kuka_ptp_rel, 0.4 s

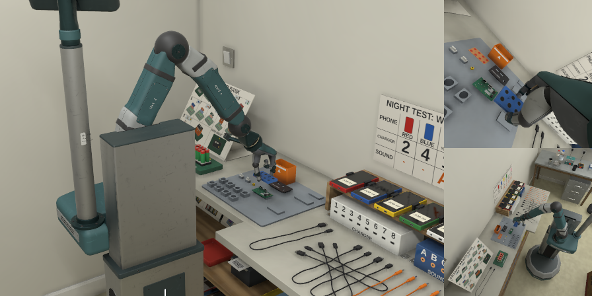R joints 94 21 125 -3 -7, 33 -499 121, -7 0 -100, 2 -100 0, 24, tips 15 21 124, 15 73 125, 6 45 63. Torso joints 665. Base. Camera -1387 620 960, 77 -51 -38, -55 -84 0

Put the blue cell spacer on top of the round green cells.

PTP_REL {A1 0.05, A2 0.00, A3 0.00, A4 0.00, A5 -0.03}
GRIP(8.4)
SET_base({forward 96.1, left 0.0, turn_left 0.00})
